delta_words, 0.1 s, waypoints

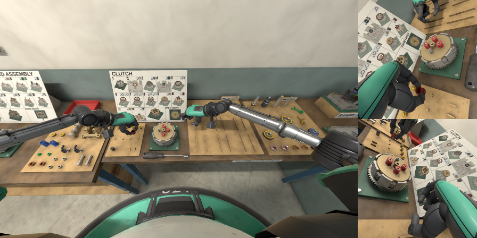R 54 522 391, -16 98 7, -89 -18 41, 14, tips 17 26 106, 17 68 108, 6 43 74, -10 40 66, -21 39 60. L -228 499 320, 0 100 -1, -70 0 -72, 5, tips 15 -33 124, 15 -62 125, 7 -44 64, -10 -42 58, -22 -41 52. Base. Head -3 51. Camera 594, 0 78 62, 100 0 0

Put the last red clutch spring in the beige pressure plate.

R left 1 close 1t500500500i500500500m500500500r500500500l500500500 L right 40 up 10 away 10 ccw 5 close 5t500494499i501507498m500500500r501501501l500500500 B500500500 E500499
